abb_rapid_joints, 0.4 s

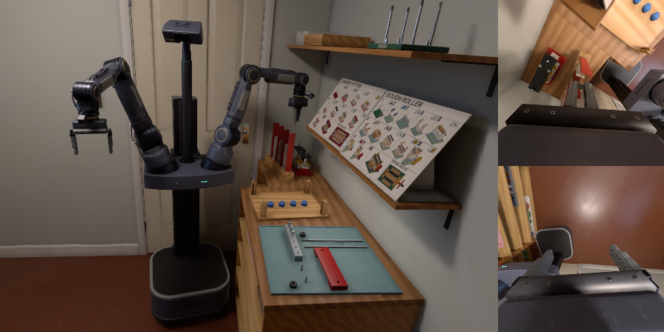R joints -11 1 -29 93 -19 81 -16, 362 -399 350, 0 0 -100, 0 -100 0, 110. L joints 39 -2 -59 75 1 87 -78, 11 616 383, 1 -1 -100, 34 -94 1, 12. Torso joints 575. Base. Camera 1605 -179 772, -88 29 -37, 29 95 7
T_ROB_R: MoveAbsJ [-10.8,1.1,-28.8,92.7,-18.7,80.6,-15.7], vmax, fine, tool0;
T_ROB_R: g_MoveTo 110.0;
T_ROB_L: MoveAbsJ [38.8,-2.3,-58.6,75.0,1.5,86.8,-77.8], vmax, fine, tool0;
T_ROB_L: g_MoveTo 11.8;
Set_torso [575.4];
Set_base [0.0,0.0,0.0];

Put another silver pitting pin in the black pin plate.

T_ROB_R: MoveAbsJ [-10.8,1.0,-28.7,92.7,-18.8,80.5,-15.7], vmax, fine, tool0;
T_ROB_L: MoveAbsJ [74.3,25.0,-60.5,53.0,34.3,95.0,-100.4], vmax, fine, tool0;
T_ROB_L: g_MoveTo 6.9;
